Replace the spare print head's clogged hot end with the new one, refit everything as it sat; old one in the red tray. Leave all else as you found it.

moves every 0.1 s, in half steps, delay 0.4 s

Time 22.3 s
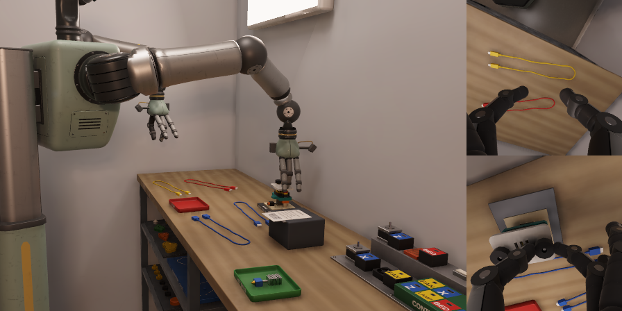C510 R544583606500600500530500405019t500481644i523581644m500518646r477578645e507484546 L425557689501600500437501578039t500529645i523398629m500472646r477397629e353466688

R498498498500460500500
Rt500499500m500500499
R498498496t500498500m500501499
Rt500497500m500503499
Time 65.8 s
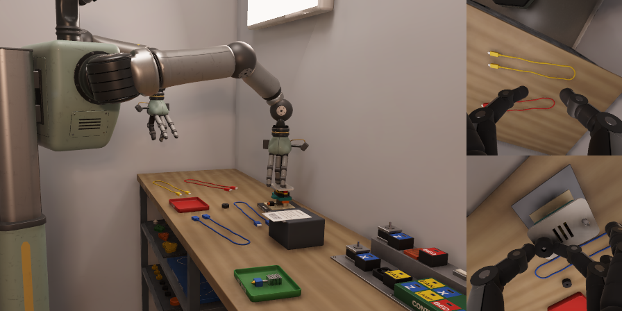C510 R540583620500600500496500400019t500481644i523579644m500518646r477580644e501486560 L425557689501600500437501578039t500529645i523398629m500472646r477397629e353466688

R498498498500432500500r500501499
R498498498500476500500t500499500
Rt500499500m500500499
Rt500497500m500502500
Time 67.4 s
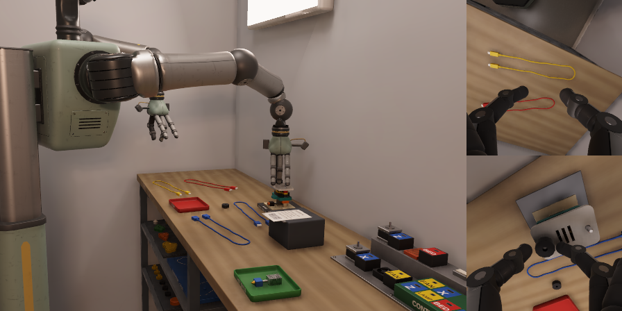C510 R540583621500600500472500404030t500475644i523597634m500523646r477596635e502492560 L425557689501600500437501578039t500529645i523398629m500472646r477397629e353466688

R498498496500614500500i500504496r500504496e493504512
R498500496500612500500i500503497e493506512
R498498496500612500500e498504506
R498498496500612500500i500502498r500501499e498502506
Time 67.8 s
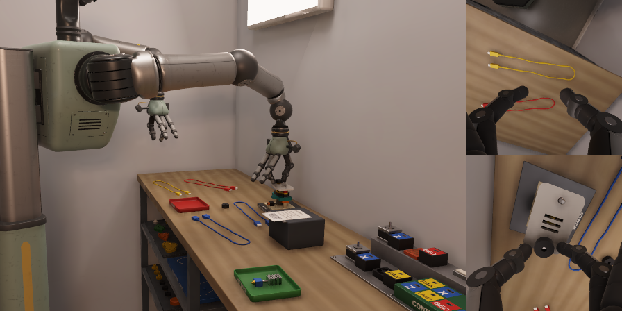C510 R540583621500600500410500456030t500475645i523599632m500523646r477600632e502491560 L425557689501600500437501578039t500529645i523398629m500472646r477397629e353466688

R498498496500610500500e495506510
R498498498500610500500e497506508
R498500496500610502500e495502510
R498498496500612502500i500503498e495502510
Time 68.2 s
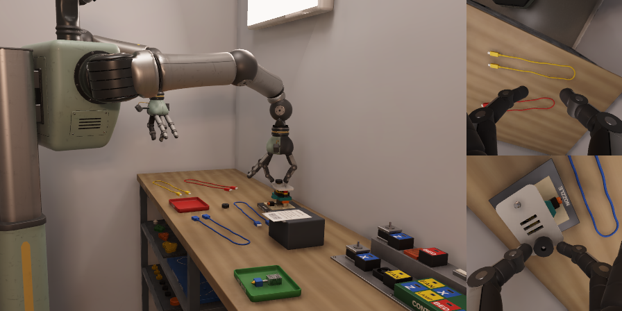C510 R540583621500600500408501539030t500475645i523599632m500523646r477602630e502491560 L425557690501600500437501578039t500529645i523398629m500472646r477397629e353466688

R498498496500614500500t500502500i500505496m500499500e498504506
R496500496500612500500t500506500m500495500e498508506
R496498496500604500500e498504506
R498498496500568500500m500495500
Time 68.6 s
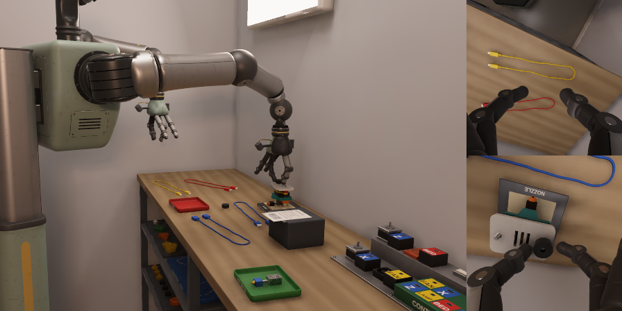C510 R540583621500600499466500594030t500475645i523598633m500523646r477602629e502491560 L425557689501600500437501578039t500529645i523398629m500472646r477397629e353466688

Rt500502499i500501499m500498499r500500501
Rt500506498i500499501m500492497r500496503
Rt500509496i500496504m500487495r500494505
Rt500510496i500493506m500486495r500492507
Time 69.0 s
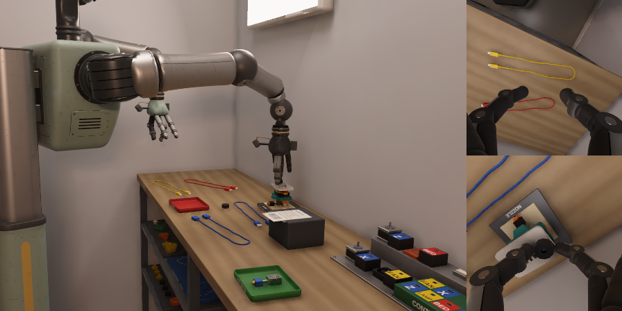C510 R540583621500600500541500591023t500479645i523601630m500520647r477602629e502491560 L425557689501600500437501578039t500529645i523398629m500472646r477397629e353466688

Rt500511496i500492506m500485495r500494504
Ri500493505r500496503
Ri500494504r500497502
R496496496i500494504m500486495r500495503
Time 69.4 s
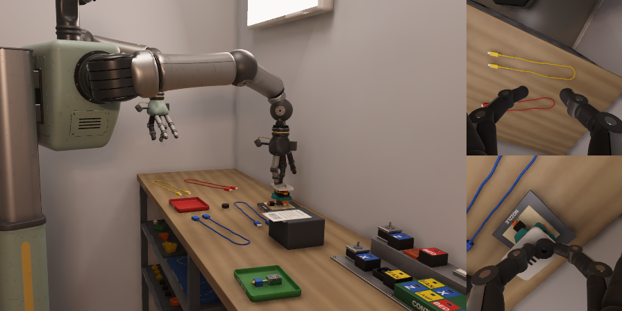C510 R540583621500600499545501589020t500480645i523599633m500518646r477596635e502492560 L425557689501600500437501578039t500529645i523398629m500472646r477397629e353466688

Ri500493504r500497502
Rr500496502
Ri500496502r500496502
R496498498500476500500i500496502
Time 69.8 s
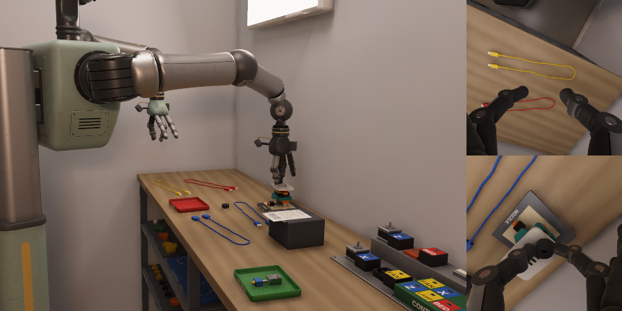C510 R540583621500600500545500589019t500481645i523590639m500518646r477590640e502492560 L425557689501600500437501578039t500529645i523398629m500472646r477397629e353466688

R496498498500432500500i500496502r500496502
R496496498500400500500e491478509
R498498498502388500500i500497501r500496502
R498498496500386500500
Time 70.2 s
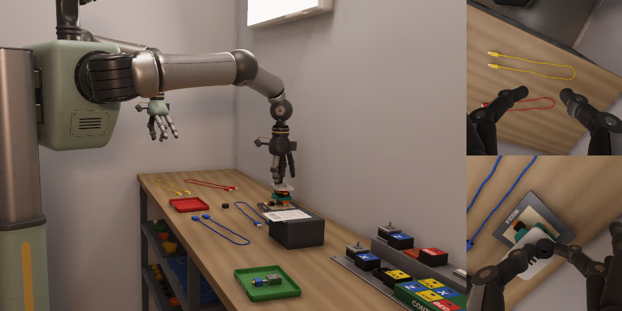C510 R540583621500600500539500592019t500481645i523583643m500518646r477585642e502491560 L425557689501600500437501578039t500529645i523398629m500472646r477397629e353466688

R496496498500386500500i500497501r500497501e496496506
R496498498500390500500e498506506
R498498498500388500500r500498501e498508506
R496498498500386500500
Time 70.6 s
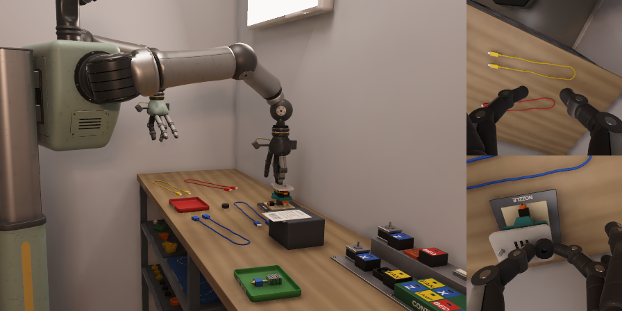C510 R540583620500600500462500592019t500481645i523579645m500518646r477581644e501486560 L425557689501600500437501578039t500529645i523398629m500472646r477397629e353466688

R496498498500386500500e495506510
R496496498500386500500e497510508
R496498498502388500500e500510504
R496498498502388500500e498506506
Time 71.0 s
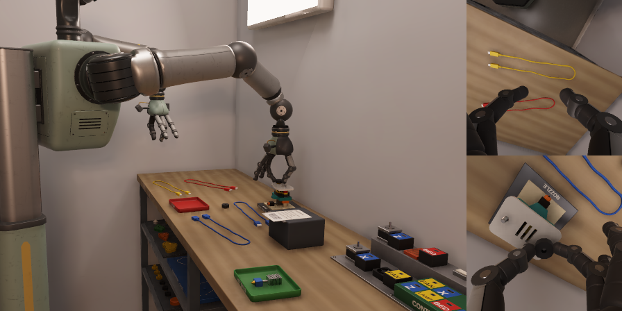C510 R540583620500600500406500535019t500480645i523578645m500518646r477579645e501486560 L426557689500600500437501578039t500529645i523398629m500472646r477397629e353466688

R496498498500388500500e495506510
R496498498500388500500e495506510
R496498498500386500500e495506510
R496498498500388500500e495506510
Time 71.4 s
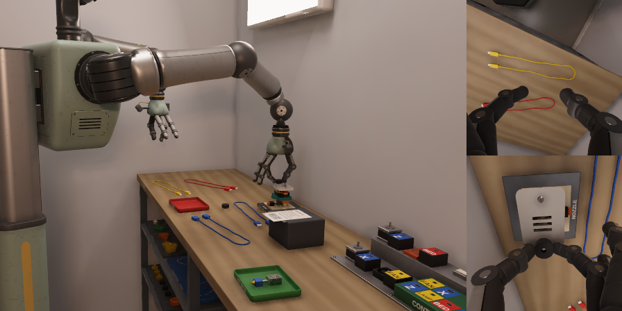C510 R540583620500600500412500453019t500480645i523578645m500517646r477578645e501486559 L426557689500600500437501578039t500529645i523398629m500472646r477397629e353466688

R494498498500390500500e498506506
R494498498500388500500e498506506
R494498498500386500500e498508506
R494498498500388500500t500505499m500493498
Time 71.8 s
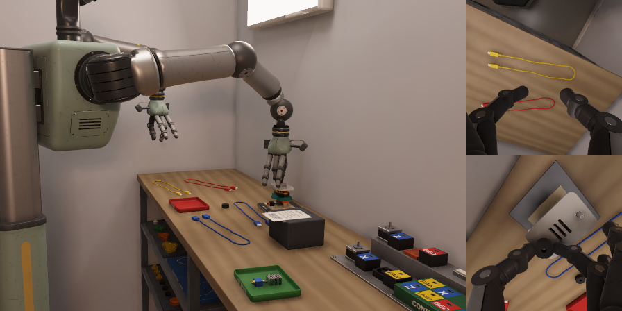C510 R540583620500600500476500403019t500480645i523578645m500518646r477578645e501486560 L425557689500600500437501578039t500529645i523398629m500472646r477397629e353466688

R494498498500388500500t500499500m500499500
R496498496500414500500m500500499
R496498496500456502500t500499500m500500499
Rt500499500
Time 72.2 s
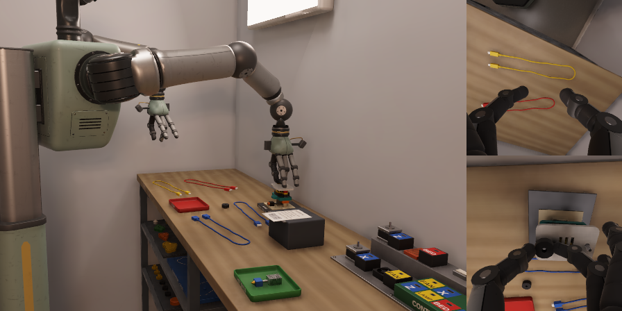C510 R540583621500600500556499417020t500481645i523578645m500518646r477578645e501485560 L426557689500600500437501578039t500529645i523398629m500472646r477397629e353466688

Rt500498500m500499500
Rt500496500m500501500
hold
R498498496502508498500
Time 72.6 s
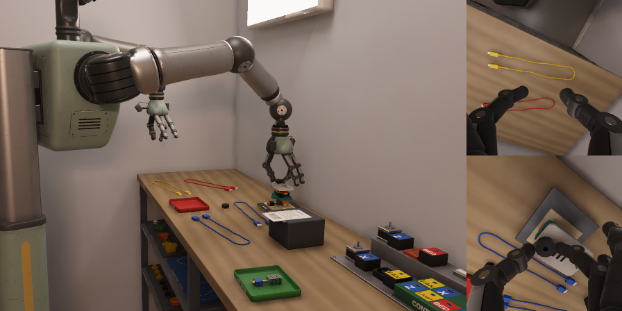C510 R540583620500600499584500446024t500479645i523578645m500521646r477578645e500483561 L425557689501600500437501578039t500529645i523398629m500472646r477397629e353466688

R498498496502548498500
R498498496500588500500
R500500498500608502500i500510495r500510495
R500500498500614500500i500517491m500501500r500514492
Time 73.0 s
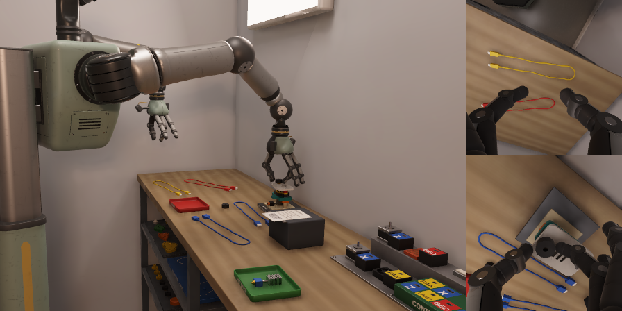C510 R540583621500600500582500443029t500476645i523578645m500522646r477578645e500483560 L425557690501600500437501578039t500529645i523398629m500472646r477397629e353466688

R498500496500612500500i500516490r500517489
R496498496500610500500i500513491r500515489
R498498496500612500500i500510492r500511492e495518512
R498498496500610500500r500507495e495508510
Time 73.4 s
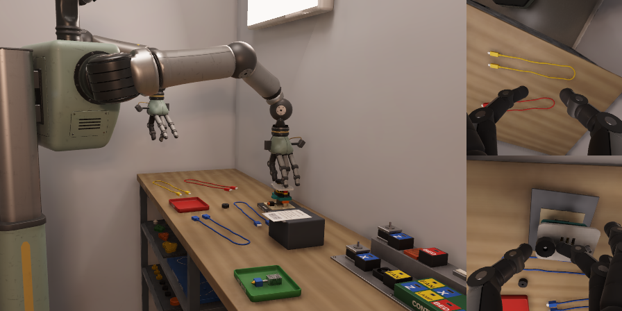C510 R540583621500600500523500403029t500475645i523586641m500522646r477586642e501488560 L425557690501600500437501578039t500529645i523398629m500472646r477397629e353466688

R498498498500610500500t500499500e495504510
R498498496500612500500i500502498r500501499e493504512
R498498498500610500500e495506510
R496498496500610500500i500501499r500502498e498506506
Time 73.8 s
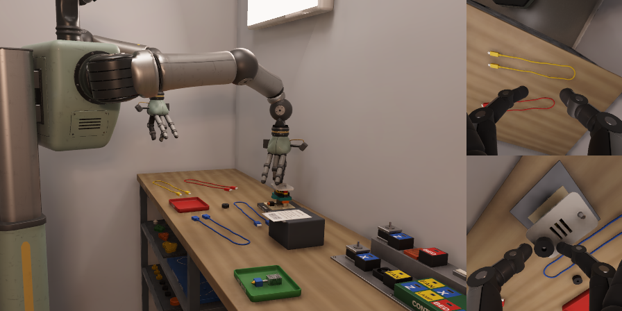C510 R540583621500600500443500418030t500475645i523600631m500523646r477602630e502491559 L425557689501600500437501578039t500529645i523398629m500472646r477397629e353466688

R496500496500610500500e498504506
R498500496500610500500e495506510
R498498496500612500500e495506510
R498498496500614500500e498504506
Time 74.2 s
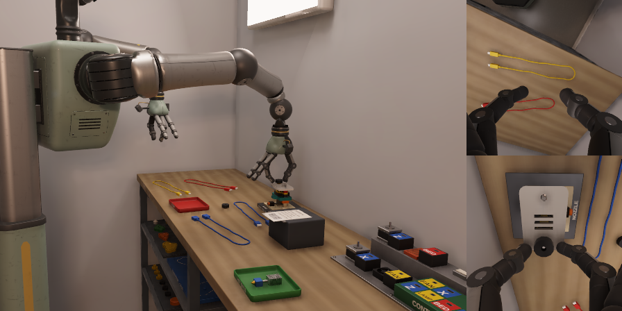C510 R540583621500600500401500487031t500475645i523602629m500523646r477601631e502491559 L425557690501600500437501578039t500529645i523398629m500472646r477397629e353466688

R498498496500610500500e498502506
R498498496502612500500e493500510
R498498498502612500500
R498498498500610500500t500502500m500499500r500502498e495506510
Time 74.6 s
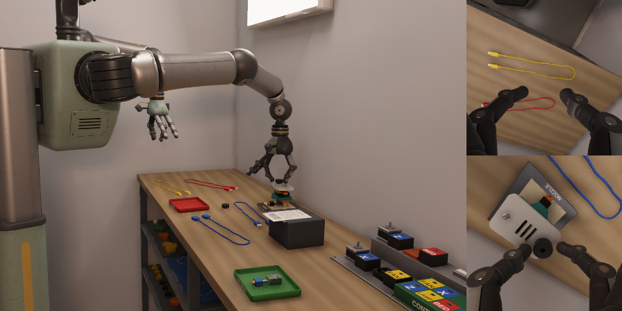C510 R540583621500600499424501565031t500475645i523602629m500523646r477601631e502491559 L425557689501600500437501578039t500529645i523398629m500472646r477397629e353466688

R498500496500612502500t500505500m500496500e493502512
R498498496500604500500
R498498496500568500500t500505500m500496500e498504506
Rt500502499r500502498
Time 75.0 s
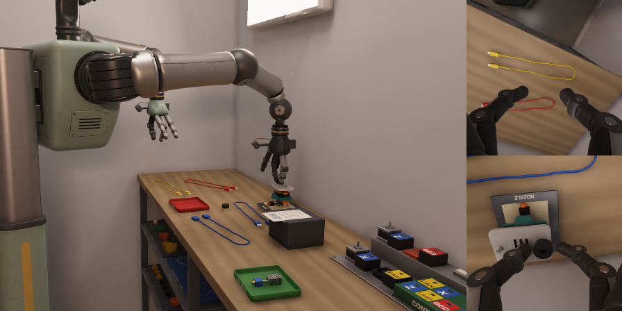C510 R540583621500600500496500600030t500475645i523602629m500523646r477601631e502491559 L425557689501600500437501578039t500529645i523398629m500472646r477397629e353466688

Rt500505498i500497502m500493497r500501499
Rt500507497i500494505m500489496r500497503
R498498496500492500500t500505498i500494505m500492497r500494505
R498498496500454500500t500506499i500494505m500492498r500493505
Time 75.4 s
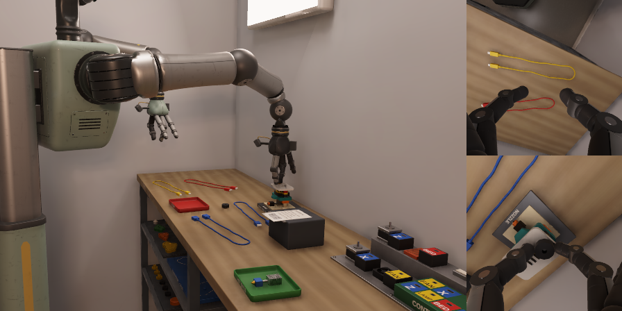C510 R540583621500600500545500589023t500479645i523602629m500520647r477600631e502491560 L425557689501600500437501578039t500529645i523398629m500472646r477397629e353466688

R498498496500412500500i500494505r500494505
R498498496500392500500t500507498i500493504m500491497r500495503
R498498498502386500500t500508497i500493504m500489496r500494504
R498498498502386500500t500509497i500493504m500488496
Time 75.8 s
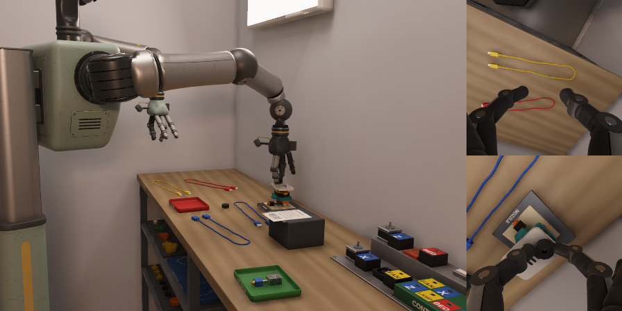C510 R540583621500600500532500595021t500480644i523596634m500518646r477595636e502490560 L425557690501600500437501578039t500529645i523398629m500472646r477397629e353466688

R498498498500390500500t500510496i500493504m500487495r500494503e493496510
R498498498500390500500r500497502e495506510
R498498498500388500500i500494503m500487495r500497502e497510508
R498498500500390500500i500495503r500497502e497510508
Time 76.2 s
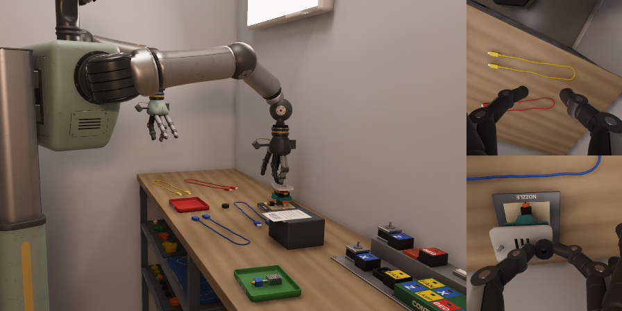C510 R540583620500600500452500588020t500480645i523588640m500517646r477588640e501486560 L425557689501600500437501578039t500529645i523398629m500472646r477397629e353466688

R498498500502390500500i500495503r500499500e498506506
R496498500502388500500e495506510
R496496498500386500500i500498501r500500499e495504508
R496498500500388500500t500510497r500497501e495506510
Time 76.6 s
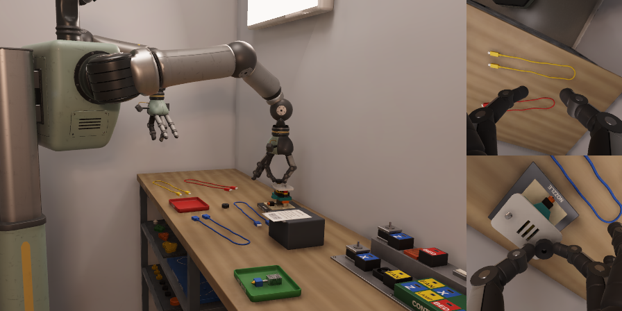C510 R540583620500600499403500524019t500480644i523581643m500517646r477584643e501486560 L426557689501600500437501578039t500529645i523398629m500472646r477397629e353466688

R496498500500388500500r500496502e495502508
R494496500500386500500r500495502e495506510
R494498498500388500500e498506506
R494498498502388500500e498504506
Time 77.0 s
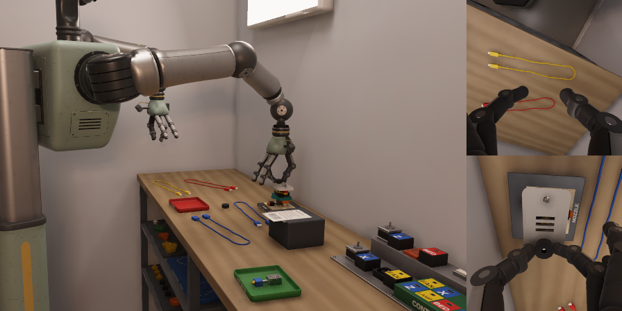C510 R540583620500600500417500445019t500480644i523578645m500517646r477582643e501486560 L426557689500600500437501578039t500529645i523398629m500472646r477397629e353466688

R494498498502388500500e498506506
R494498498500388500500e495506510
R494498498500390500500t500507498m500489497e495510512
R494498498500388500500t500502499m500496499
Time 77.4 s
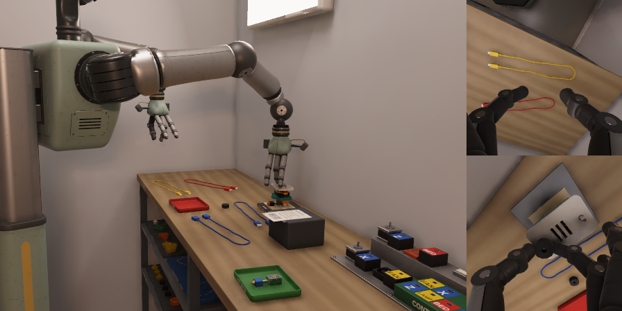C510 R540583620500600500486500401019t500481644i523577645m500517646r477577645e501486560 L426557689501600500437501578039t500529645i523398629m500472646r477397629e353466688

R496498496500394500500t500499500m500499500
R496498496500434500500m500500499
Rt500499500m500500499
Rt500498500m500500499
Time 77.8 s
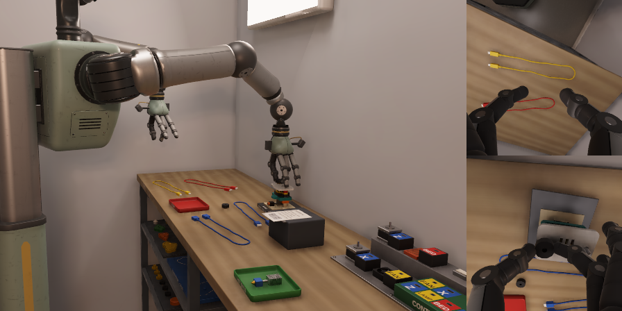C510 R540583621500600500564500423020t500481644i523577645m500518646r477577645e501485560 L425557689501600500437501578039t500529645i523398629m500472646r477397629e353466688

Rt500496500m500502500
Rt500497500
hold
R498498496500524500500t500499500i500505498r500505498
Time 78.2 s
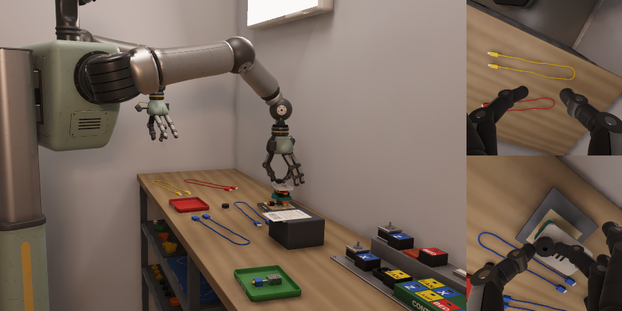C510 R540583620500600500584500445023t500479644i523577645m500520646r477577645e500483560 L425557689501600500437501578039t500529645i523398629m500472646r477397629e353466688

R498498498500570500500t500499500i500514492m500501500r500513493
R498500496500602500500t500499500i500514492r500514492
R498500496500610500500t500499500i500513492r500513492
R498498496500612500500i500509494r500509494
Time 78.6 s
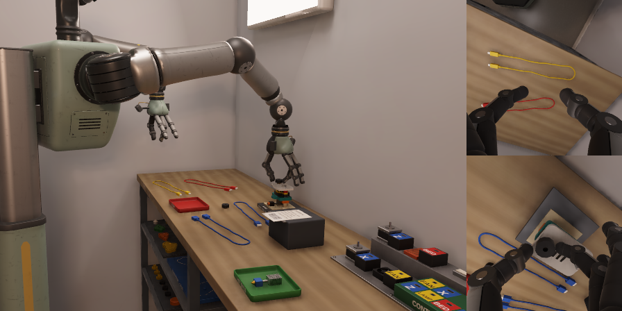C510 R540583621500600500580500440027t500477645i523578645m500522646r477578645e500484560 L425557689501600500437501578039t500529645i523398629m500472646r477397629e353466688

R498498496500614500500i500508494r500508495
R498498496500612500500t500499500i500507495m500501500r500507495
R498498496500614500500r500506496e495510510
R498500496500612500500i500503497r500503497e495498508
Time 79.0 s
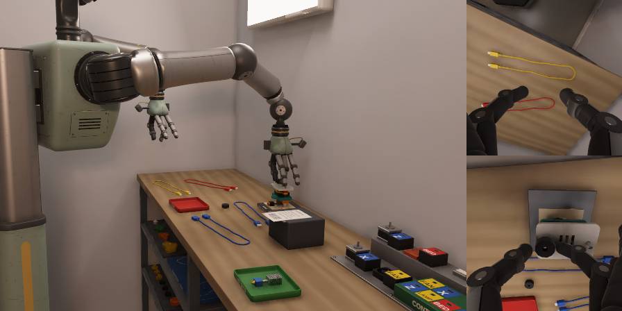C510 R540583621500600500513500401029t500476645i523595636m500523646r477594636e502489560 L425557689501600500437501578039t500529645i523398629m500472646r477397629e353466688

R498498498500610500500i500502498
R496498498500610500500i500503497e495506510
R498500496500614500500e495498508
R498498496500612500500i500504496
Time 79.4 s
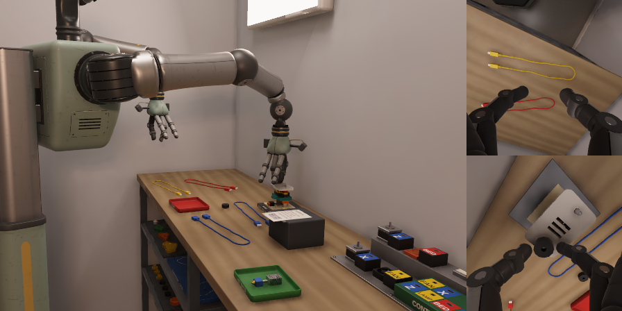C510 R540583621500600500435500424030t500475645i523600632m500523646r477601631e502491559 L425557689501600500437501578039t500529645i523398629m500472646r477397629e353466688

R498498496500614500500e495508510
R498498496500612500500e493502512
R498496498500612500500e493500512
R496498496500610500500e495502508
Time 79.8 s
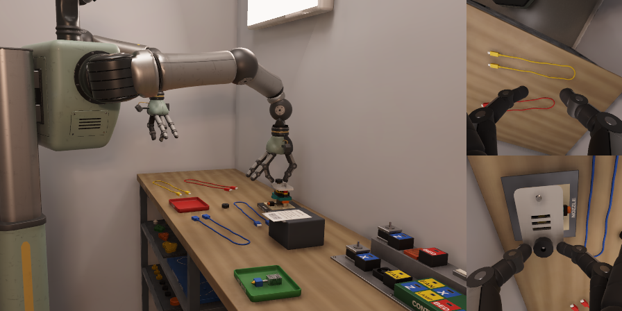C510 R540583621500600500400500497031t500475645i523600632m500523646r477602629e502491559 L425557689501600500437501578039t500529645i523398629m500472646r477397629e353466688

R498498496500610500500e498506506
R498500496502614500500e495506508
R498500496502612500500e495504508
R498498496500614500500t500503500i500503497m500498500e498504506
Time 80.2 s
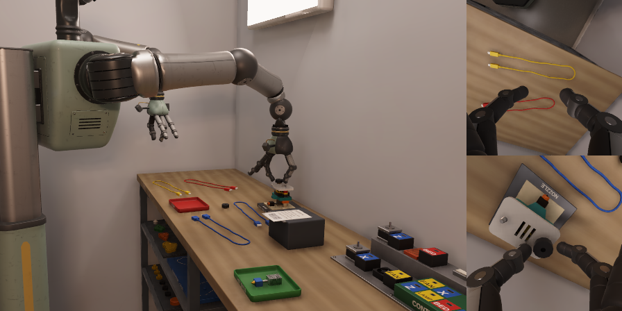C510 R540583621500600499430501572031t500475645i523600632m500523646r477602629e502491560 L425557689501600500437501578039t500529645i523398629m500472646r477397629e353466688

R498498496500612500500t500504500m500496500e495508510
R498498498500584500500t500504500
R496500496500542500500t500504500i500503497m500496500e495502508
Rt500501500m500499500
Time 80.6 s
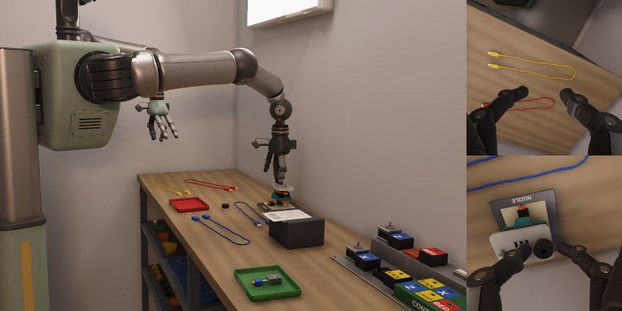C510 R540583621500600500508500600030t500475645i523600632m500523646r477602629e502491559 L425557689501600500437501578039t500529645i523398629m500472646r477397629e353466688

Rt500504499i500502498m500494498r500498502
R498498496t500507498i500499501m500488496r500494505
R498498496502476500500t500510497i500496503m500485495r500494505
R498498496500432500500i500494504r500494505
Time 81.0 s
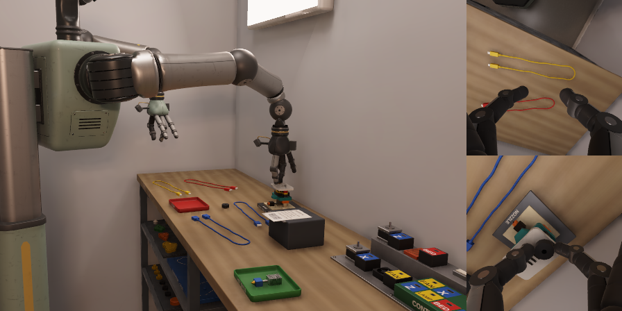C510 R540583621500600499545500589023t500479645i523599632m500520646r477602629e502491560 L425557689500600500437501578039t500529645i523398629m500472646r477397629e353466688

R498498496500398500500t500510497i500494505m500485495r500494505
R498496498500388500500i500493504r500493505
R500498496500388500500i500493504r500493505
R500498496500388500500i500493504r500494504e493492510
